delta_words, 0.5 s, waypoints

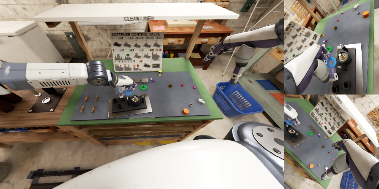R 256 200 260, 0 100 0, -31 0 95, 96, tips 15 -12 123, 21 106 124, 4 106 125, -13 107 122, -28 104 102. L -80 425 332, 0 100 0, -73 0 -68, 19, tips 17 -23 106, 17 -70 108, 7 -44 65, -10 -42 58, -22 -41 53. Base. Head -18 53. Camera 1395, 0 79 61, 100 0 0

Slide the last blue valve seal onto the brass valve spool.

R right 0 L right 38 down 34 near 8 tipaway 0 close 15t500498499i501504499m500500500r500500501l500500500
